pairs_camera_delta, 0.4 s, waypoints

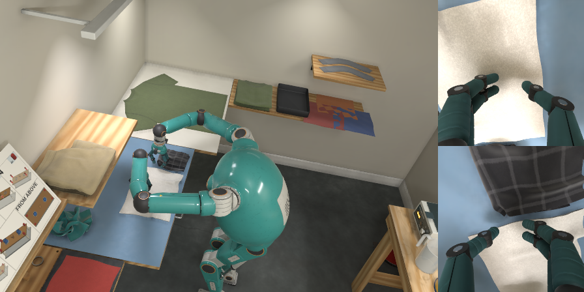R -343 97 2154, -12 76 64, 92 33 -21, 38, tips 0 -29 145, 12 27 146, -12 27 146. L -414 227 1989, -13 76 64, -92 -34 21, 38, tips 0 27 145, 12 -28 146, -12 -28 146. Base. Camera 2351, 13 -75 -64

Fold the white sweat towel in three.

R: position x=+1 y=+0 z=+0 grip=+3 thumb thumb_x=+0 thumb_y=-1 thumb_z=+1 index index_x=+0 index_y=+2 index_z=+0 middle middle_x=+0 middle_y=+2 middle_z=+0 | L: position x=+1 y=+0 z=-1 grip=+3 thumb thumb_x=+0 thumb_y=+3 thumb_z=+1 index index_x=+0 index_y=+0 index_z=+0 middle middle_x=+0 middle_y=-1 middle_z=+0 | base forward=+13 left=-2 turn_left=-4.4
